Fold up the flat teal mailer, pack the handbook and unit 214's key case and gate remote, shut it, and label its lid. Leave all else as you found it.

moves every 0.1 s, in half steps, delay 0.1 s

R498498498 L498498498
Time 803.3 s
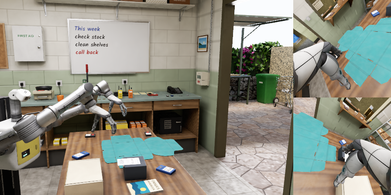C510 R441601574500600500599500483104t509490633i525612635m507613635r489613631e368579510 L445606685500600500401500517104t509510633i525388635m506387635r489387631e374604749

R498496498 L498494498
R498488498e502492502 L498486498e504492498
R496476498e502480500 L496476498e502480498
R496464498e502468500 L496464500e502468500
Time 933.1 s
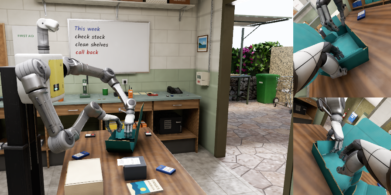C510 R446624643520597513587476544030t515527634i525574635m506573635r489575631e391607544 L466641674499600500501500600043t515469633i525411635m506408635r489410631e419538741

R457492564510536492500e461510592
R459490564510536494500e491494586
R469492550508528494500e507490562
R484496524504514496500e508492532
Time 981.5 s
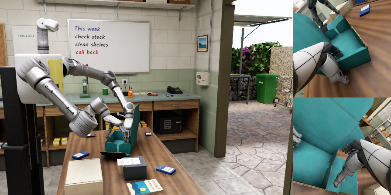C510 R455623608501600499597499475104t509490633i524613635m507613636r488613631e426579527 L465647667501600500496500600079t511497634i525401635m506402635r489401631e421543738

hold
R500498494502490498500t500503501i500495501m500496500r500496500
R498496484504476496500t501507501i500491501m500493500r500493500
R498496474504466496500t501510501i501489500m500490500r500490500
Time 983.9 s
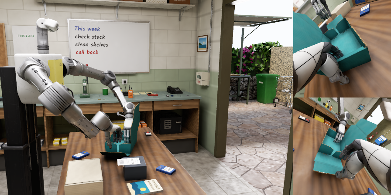C510 R453623583506597522535477591047t513514634i525577636m507577636r489577631e415539478 L465647667501600500496500600079t511497634i525401635m506401635r489401631e421543738

R502508476504462496500t501506500
R502506480502470498500t501505500
R500504490t501511498i499494499m500496499
R500500498500496500500t500501500i500500499m500499500
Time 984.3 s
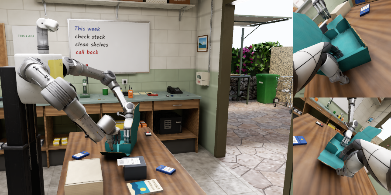C510 R453624578503597525512474596038t514523634i525577636m507577636r489577631e417534478 L465647667501600500496500600079t511497634i525401635m506402635r489401631e421543738

Rt500499500i500501500
Rm500502500
hold
hold
R502502502
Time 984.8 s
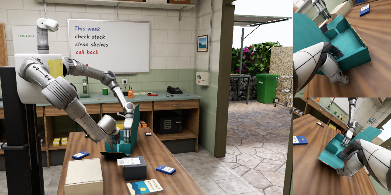C510 R453624578503597525511474596036t514524634i525577635m507577635r489577631e418534479 L465647667501600500496500600079t511497634i525401635m506401635r489401631e421543738

hold
hold
hold
R498546498
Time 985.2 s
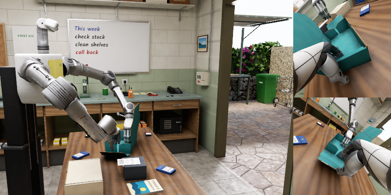C510 R453624579503597525511474596036t514524634i525577635m507577635r489577631e418534479 L465647667501600500496500600079t511497634i525401635m506401635r489401631e421543738

R498586500502502500500
R500568516
R504520532500500500500
R506476546
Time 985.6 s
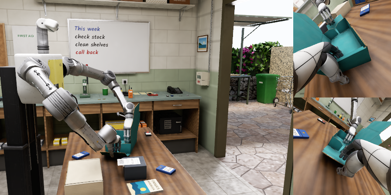C510 R453636581503596526512473596036t514524634i525577635m507577635r489577631e417545481 L465647667501600500496500600081t511497634i525401635m506397635r489401631e421543738

R507450552 Lm500490502
R507438560 Lm500496502
R507438568 Lm501501502
R509446580t500501500 Lm501506502
